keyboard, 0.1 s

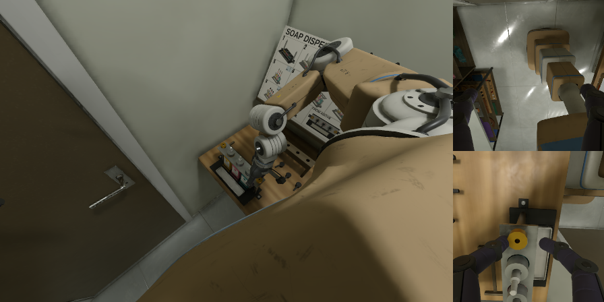R 117 589 270, 0 100 1, -76 0 -65, 36, tips 0 -32 148, 0 21 147. L -380 222 21, 12 98 -14, 77 0 64, 126, tips 0 75 146, 0 -74 147. Base. Head -40 55. Camera 1585, 0 82 57, 100 0 0

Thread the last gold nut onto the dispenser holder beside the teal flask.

R> d4 s4 x12 thumb 0 2 -1 L> s1
